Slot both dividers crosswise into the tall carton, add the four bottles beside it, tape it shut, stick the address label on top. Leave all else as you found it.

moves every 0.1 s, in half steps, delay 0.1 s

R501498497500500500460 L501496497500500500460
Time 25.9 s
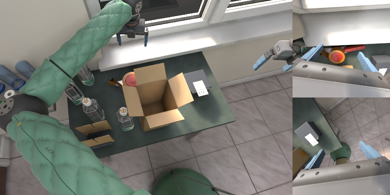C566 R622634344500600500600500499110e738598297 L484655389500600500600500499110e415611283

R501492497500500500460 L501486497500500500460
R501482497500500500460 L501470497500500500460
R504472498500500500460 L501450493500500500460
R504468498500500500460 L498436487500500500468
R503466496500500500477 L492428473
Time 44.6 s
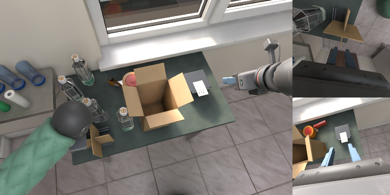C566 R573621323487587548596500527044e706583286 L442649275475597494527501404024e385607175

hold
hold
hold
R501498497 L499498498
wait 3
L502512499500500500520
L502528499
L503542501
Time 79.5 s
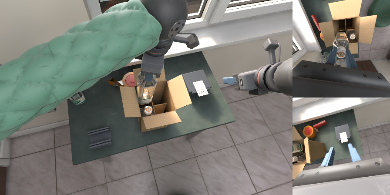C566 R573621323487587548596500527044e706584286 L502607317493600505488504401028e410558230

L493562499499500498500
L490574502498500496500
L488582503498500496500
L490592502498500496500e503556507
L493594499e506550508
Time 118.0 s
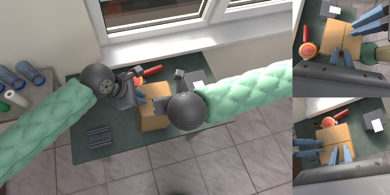C566 R517634308489587548598501519016e644577309 L499638310556582512520501402016e392592203

R519470573482534513500
R518490602479542517500
R513506620475548516500
R507520616475548516500
R494536613476552514500
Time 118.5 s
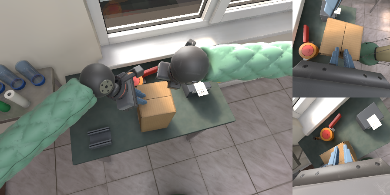C566 R520630331493593535598513484016e650579309 L499638310556582512520501402016e392592203

R482554602477552513500
R465572590478554510500
R459584577479552508500
R449590566478550506500
R450590563480548505500
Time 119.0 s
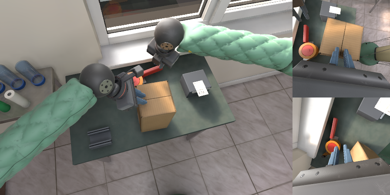C566 R513647355497598517578513439016e638591309 L499638310556582512520500402016e391592202

R449594560481550502500
R450590559483548501500
R457584549487542500500
R469574537490532498500
R483558519496518500500
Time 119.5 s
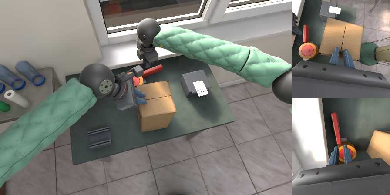C566 R501670370500600501548501412016e614604307 L499638310556582512520500402016e391592203

R492542506498506501500
R500522500
hold
R501500497
hold
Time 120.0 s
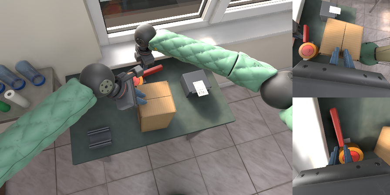C566 R499679372500600499543500410016e607608305 L499638310556582512520500402016e392592203

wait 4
R501496497
hold
hold
R504496498
hold
R504498498500500500528
R502512499
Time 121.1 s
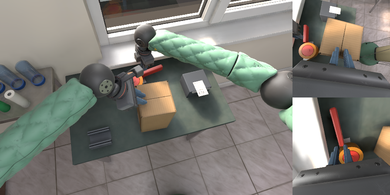C566 R498679372500600500543500410016e607608305 L499638310556582512520500402016e391592203

R504526498
R504542498
R504548500
R502550499
R502546499
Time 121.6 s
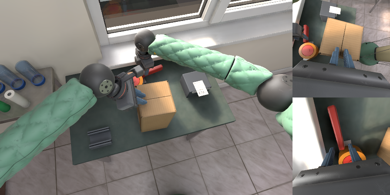C566 R499687372500600499543499410044e605612304 L499638310556582512520501402016e392592203

R503536496
R503530496
R502516499503502501500
R501506497
hold
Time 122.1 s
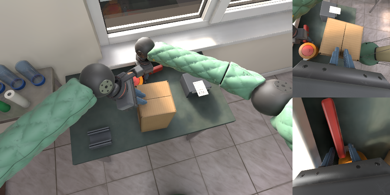C566 R499696372500600500543500410044e603616302 L499638310556582512520500402016e392592203

R504498498
hold
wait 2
R501496497500500500460
R501496497500500500460
R502496499500500500460
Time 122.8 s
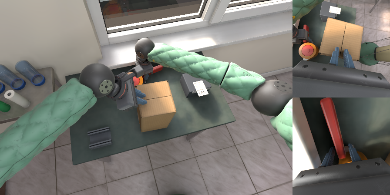C566 R499697372500600500542501409044e603617302 L499638310556582512520500402016e392592203

R502496499500500500462
hold
hold
Re471496494
Re471478498
Re468466502
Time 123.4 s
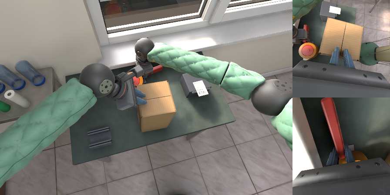C566 R499697372500600500542500409022e603616302 L499638310556582512520500402016e392592203

Re467460505
Re466458503
Re463460502
Re462464500
Re462466498
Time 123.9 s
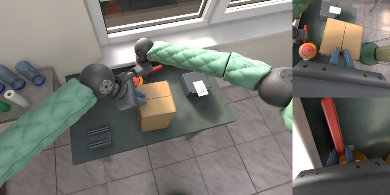C566 R498697372500600500542500409022e601603305 L499638310556582512520501402016e392591203

Re463470496
R503490496e467476496
R503476496e474486497
R502456499
R502436499
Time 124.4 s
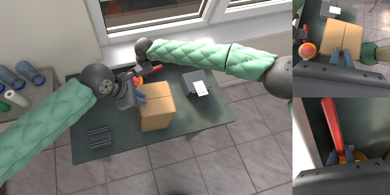C566 R499695372500600501543501409022e598592306 L499638310556582512520500402016e392592203

R505424496494500505500
R507420492491500509500
R513420481473500522500
R517418470452500538500
R526414461434502551500
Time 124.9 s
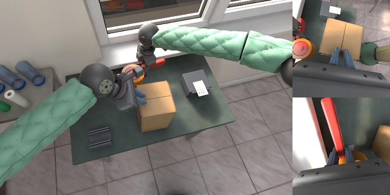C566 R500677369491599489543494410022e606584308 L499638310556582512520501402016e392591203

R529408458427504557500
R530406457423506557500
R529404458422506555500
R530402461420506551500
R532398460419506549500
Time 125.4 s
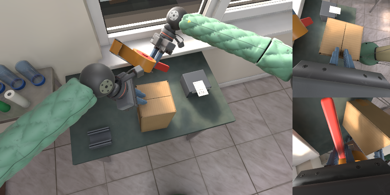C566 R506654359450559437551461423022e625599308 L499638310556582512520500402016e391591202

R537398465419506545500e509580482
R539396466416506542500
R542396471415504540500
R541398474414500538500
R543400478415498536500
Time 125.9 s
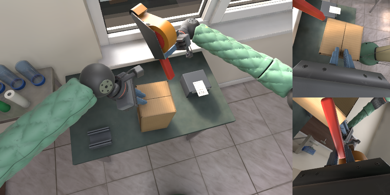C566 R515628351437485424566438457022e637619303 L499638310556582512520500402016e391592202

R546398480412496533500e531588459
R549404481411496531500e539586455
R552412484413494530500
R554426483415492531500
R557436484413490530500
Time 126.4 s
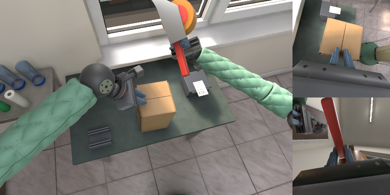C566 R526605347452422460583445507022e651641292 L499638310556582512520501402016e391591202

R560454482413488530500e539598424
R564468481414488530500
R565484478414490528500
R568498476413490526500e518610385
R566512475418492523500e508604381
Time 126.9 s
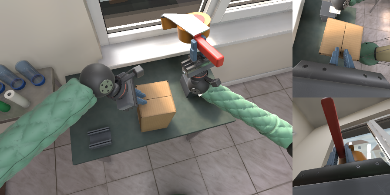C566 R541596343474407527590487543022e663667270 L499638310556582512520501402016e391592202

R560522474427492519500
R556528473435494517500
R554528474438496514500e495560410
R551528476443498510500e514528445
R549528477444498509500e529510468
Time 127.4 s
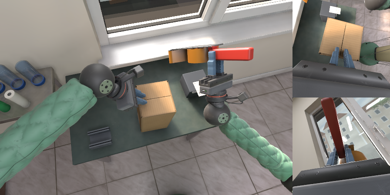C566 R555603337482438576586528542022e664689241 L499638310556582512520501402016e392592203

R548532475442496508500e533500482
R547532473438496505500e539488499
R541532470439496502500
R523530469445496500500
R502522472457498498500
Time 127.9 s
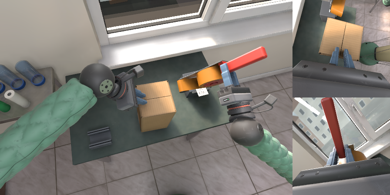C566 R566612330481486597584548524022e674688237 L499638310556582512520501402016e392592203

R483510479478500500500
R473502486494500501500
R479498492
R489496496
R499496498
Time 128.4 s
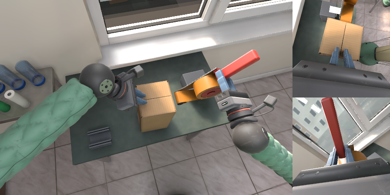C566 R562615326480500598585550517022e670688240 L499638310556582512520500402016e392592203

hold
hold
R501496497
R488496494
R479496492498500501500
R476496491497500504500
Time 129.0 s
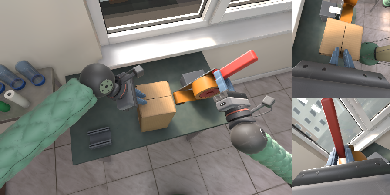C566 R560615326480500598585550517022e669688241 L499638310556582512520500402016e392592203

R481496493499498507500
R491490495
R496480497e481502507
R494464496501500502500
R488452494501500497500
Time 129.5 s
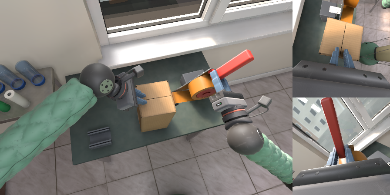C566 R557613325480501598585550517022e664689242 L499638310556582512520500402016e392592203

R484444494502500495500
R482446495503500492500
R472444493504498485500
R460442490505500478500
R443446487506500471500
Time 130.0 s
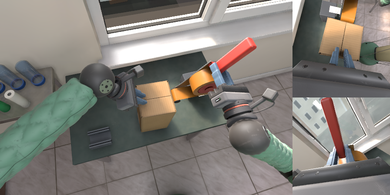C566 R551601324480501598591538518022e658683254 L499638310556582512520500402016e392592203

R431458484508500465500
R423466481507498463500
R415474480507498463500
R408480479507498463500
R406484480508500465500 L502502499
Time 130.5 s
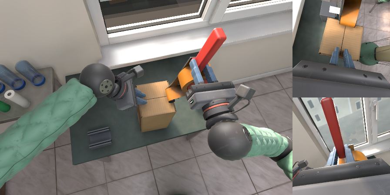C566 R532592320480501598598508520022e642671271 L499638310556582512520500402016e392592203

R408488479508500465500 L489486496
R406492480508500465500 L472464493
R406496478507500463500 L444434489e485476474
R410500478507498463500e429464523 L418422481e478468457
R410504478507498463500e430466520 L392436478e472476440
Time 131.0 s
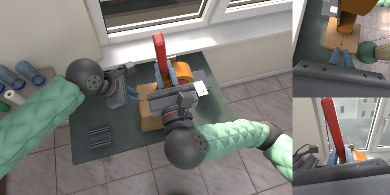C566 R507591315481501598595475519022e622661281 L490630309556582511520500402017e390589199

R412508478508498465500e431468517 L382466474e474492435
R408512479506500466500e429462514 L371480475e475496432
R412516482506500466500 L372488472e479498437
R414522481506500466500 L370490473e482502438
R414526481507498463500 L370488473e484496443
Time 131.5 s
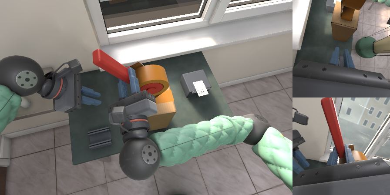C566 R483594311481501598582445516022e604651285 L458623302556582511520500402017e382584180

R415528480506498466500 L372488472
R423530481505500469500 L380488475
R432528483505500473500 L403488482
R443526487504500476500 L431492486
R454524491504498480500 L469496490
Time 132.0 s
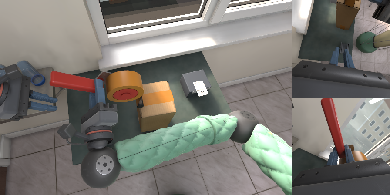C566 R463602306481500598561422512022e588643286 L428621296556582511520500402017e378583165

R462520489505498482500e464484495 L493496494
R476518491503500488500e473490495
R488516493501500493500e481498493
R501518497501500493500e496504495
R509514500503500492500e503502501
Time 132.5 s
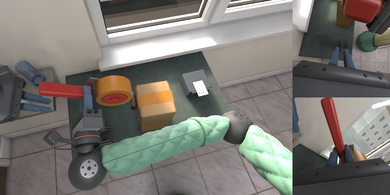C566 R455609305481501598553416511022e582642285 L425621296556582511520500402017e378583164

R511508499e503500501 Le502500514
hold
R506494499502502495500
R504494500
hold
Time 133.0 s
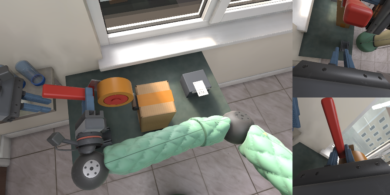C566 R456611305481500598552415510022e584642285 L425621295556582511520500402017e378582163

hold
hold
hold
L502494499
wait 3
R509504500501500497500 L504496498500500500508
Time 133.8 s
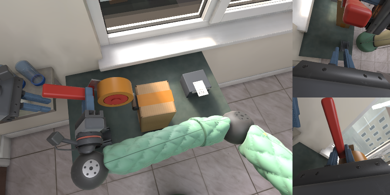C566 R456611305481500598551415510022e583642285 L425620296556582511520500402017e378582164

R513512500500500500500
R513518500501500502500
R513518500500502500500
R513518500500502500500 L504496498
R516514501499502503500
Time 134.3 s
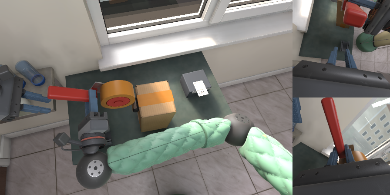C566 R457615305481501598555417512022e585645284 L425620296556582511520500402025e378582164

R527496505499502512500
R538476506498500523500
R545464507496500529500
R545464507496500529500e521514497
R545466507496502529500e521514497
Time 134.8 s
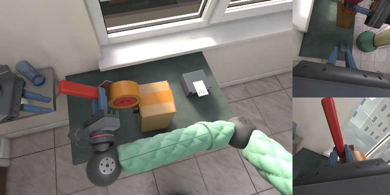C566 R464613306480501598570430515022e591651282 L425620296556582511520500402025e378582164

R541472507497502526500e518514496
R528482502498500514500e510510498
R514488502499500507500e499504498
R494490496499500503500e482498495
R477488493499500503500e468494493 L506496499
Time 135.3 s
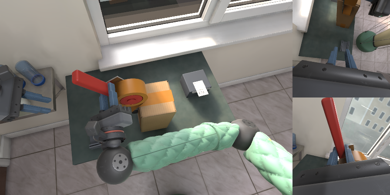C566 R470609308480501598582445517022e595654281 L425620296556582511520500402025e378583164

R466478489501500502500e455488493 L525496501505500502500
R465462492504500500500e455478499 L551496505511498504500
R472438502516494501500e477464517 L588496513518494509500
R486414513531484505500e514450538 L618496519523490511500
R518398533552472506500e579438564 L635496522526490512500
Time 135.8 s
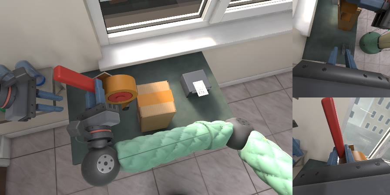C566 R462600307478494597583446515022e588650281 L437621298552583520522509403025e378582164

R547390548567462506500e635424580 L634494521527490514500
R566392555575456500500e669408581 L632496522527490514500
R569394552577454494500e676394572 L634496521527490514500
R564400547577454486500e666384556 L630496518527492514500
R560414542575454480500e649386540 L627496515527492514500
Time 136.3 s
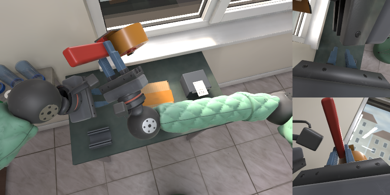C566 R474574319449444565579440511022e620630299 L471620304539581543528534410025e380582173

R551444538568460475500e623396526 L615494514523492511500
R541474531561468471500e594402517 L603494516520492510500
R532496529559474470500e569396514 L595498515519492511500
R526518532560476467500e549376514 L600502515519492513500
R524542531561478465500e525360515 L604506515520492515500
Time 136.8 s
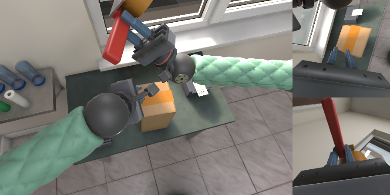C566 R483566328423437510563422494022e650604306 L498620308527575560529553420025e386584192

R519572531565480460500 L611520516523490516500
R513600532572480457500e474372510 L614534517524490517500
R511624537577482457500e449386509 L615552514524488517500
R509634538580482458500e431412508 L609562515524488517500
R509636538580482462500e423436506 L602576514524488517500
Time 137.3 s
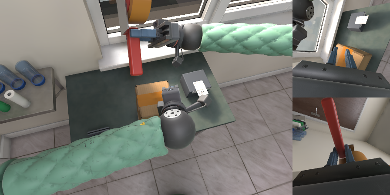C566 R487590337409474467539420454022e651571308 L526629313511565575527571435025e402592220

R509630538579480465500e414454505 L595578515525488519500
R512630539575478467500e404462503 L591584510525488519500
R513630541575474467500e393478504 L593584509524488517500
R513634542572468461500e391502503 L593584509522488518500
R513634542565468456500e395526503 L592582512522488518500
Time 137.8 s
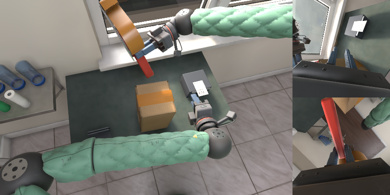C566 R490625348419532450534455417022e633556309 L550651317493548587520586454025e429611243

R516632543561470451500e402540502 L591582510520488519500
R518632547559472448500e403556502 L591584510520488519500
R519628549557476442500e400564499 L582576514519488517500
R520628551555482439500e399568493 L569568518516488515500
R518622551555490439500e397572489 L538544524511492510500e569538509
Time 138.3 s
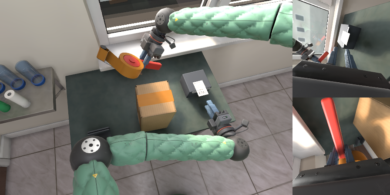C566 R495660361461585466543484411022e611560308 L572672321477530593509595472025e461627257

R517622550556494440500e397584484 L515528526e531524501
R511602537543498455500e418590486 L498512523
R502574519524500475500e444590489 L497502512e502500499
R503562505511500490500e468592493 Le499504498
R500556496
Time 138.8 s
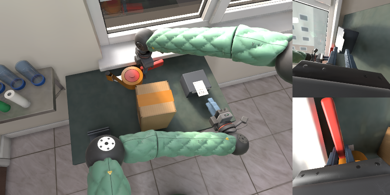C566 R498686372500600500543500410022e593573306 L576678327473526593507597475025e471631258

R501544493
R497528495
R497516495
R497510495
R500504496497500504500 L499496498
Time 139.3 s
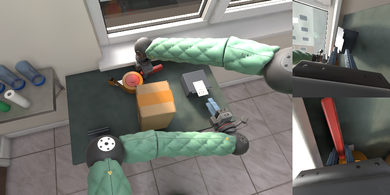C566 R498696372500600501543501410022e591583305 L576678327474526593507597475025e470631258

hold
hold
R500498496500500500500
hold
hold
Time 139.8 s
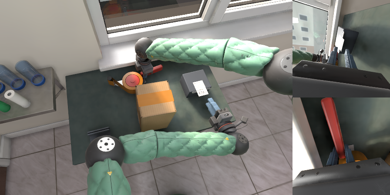C566 R498697372499600500543500410022e592584305 L576678327474526593507597475025e470631258

L499498498
L496498497
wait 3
R501494497500500500500
hold
hold
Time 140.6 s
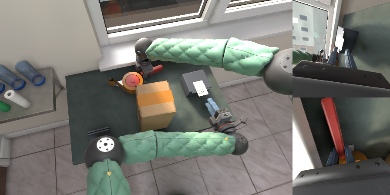C566 R498697372500600500543500410022e591584305 L575678327474526593507597475025e470632258

hold
R502494495
hold
hold
R499494498
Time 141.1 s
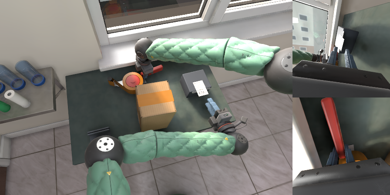C566 R499697372500600500543500410022e592583305 L575678327474526593507597475025e470631258

R500494496
hold
hold
R501494497
R501496497500500500514
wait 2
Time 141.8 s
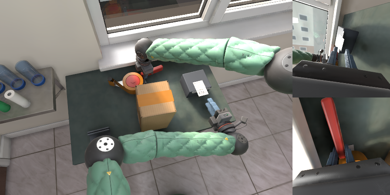C566 R499697371500600500543500410025e592583305 L575678327474526593507597475025e470631258

hold
hold
R497482499501500502500 L497500508
R496462502499500503500 L491504524
R500436500 L488508539
R508416494 L487510546
